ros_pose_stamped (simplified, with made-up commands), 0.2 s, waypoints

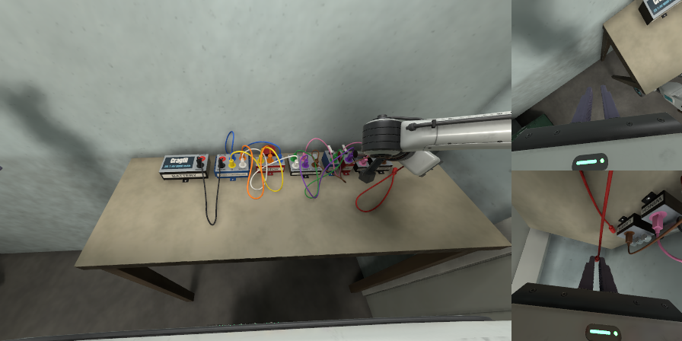R 477 -459 983, 27 -82 -50, 95 32 -1, 11. L 424 548 1048, 15 -7 -99, -43 -90 0, 21. Base. Head -2 50. Camera 147 -3 1338, 65 -3 -76, -4 -100 0
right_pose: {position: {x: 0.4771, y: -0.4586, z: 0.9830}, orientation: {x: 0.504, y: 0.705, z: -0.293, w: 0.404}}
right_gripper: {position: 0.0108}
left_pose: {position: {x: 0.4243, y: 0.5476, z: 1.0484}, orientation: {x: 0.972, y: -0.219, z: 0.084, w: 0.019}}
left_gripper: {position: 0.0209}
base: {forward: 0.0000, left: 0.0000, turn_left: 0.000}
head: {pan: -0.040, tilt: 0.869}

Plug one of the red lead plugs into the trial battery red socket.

right_pose: {position: {x: 0.4772, y: -0.4585, z: 0.9829}, orientation: {x: 0.504, y: 0.705, z: -0.292, w: 0.404}}
right_gripper: {position: 0.0003}
base: {forward: 0.0000, left: 0.0001, turn_left: 0.000}
